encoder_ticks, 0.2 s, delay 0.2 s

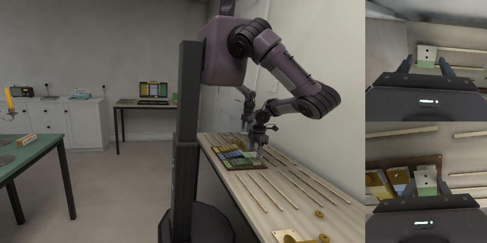R joints 41 32 -89 105 -73 -46 155, 272 -75 71, 0 0 -100, 0 -100 0, 55. L joints 56 51 -91 67 -56 -8 103, 470 381 48, 0 0 -100, 1 -100 0, 69. Torso joints 885. Base. Camera -266 -824 478, 16 95 -28, 99 -15 4
2520,2407,1034,3241,1220,1526,3815,55,2685,2633,1016,2807,1410,1955,3222,69,885,0,0,2048

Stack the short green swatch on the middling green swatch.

2520,2410,1034,3241,1223,1527,3811,45,2685,2630,1017,2809,1409,1952,3226,69,885,0,0,2048
